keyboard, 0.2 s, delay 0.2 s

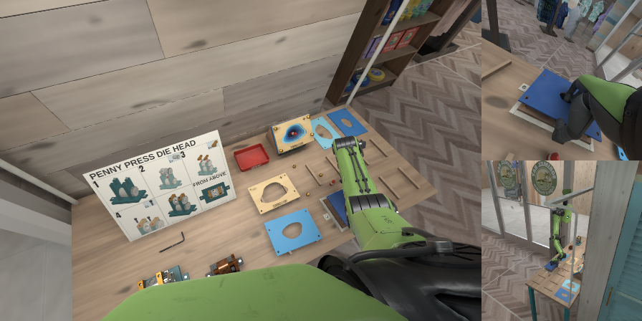R 427 753 323, 12 99 4, 38 -1 -92, 25, tips 15 20 107, 16 75 108, 6 45 63, -10 43 56. Base. Head -8 58. Camera 797, 0 85 53, 100 0 0

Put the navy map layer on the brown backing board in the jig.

> f1 x15
